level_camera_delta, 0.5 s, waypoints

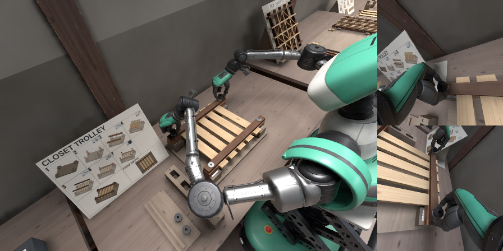R 111 626 782, 1 100 0, -96 1 -29, 14, tips 14 26 124, 15 66 125, 7 44 72, -10 41 65, -21 39 58. L -139 625 551, 0 100 -1, 94 0 -33, 13, tips 16 -26 124, 15 -66 125, 7 -43 71, -10 -40 63, -21 -39 57. Base. Camera 758, -7 73 68, 99 10 0

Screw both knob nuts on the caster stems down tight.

R500499500500615503486t503520495i503481494m500500494r499500494l501500495 L500500500500615498487t500481495i503519493m500500495r500499495l500499496 B500500500
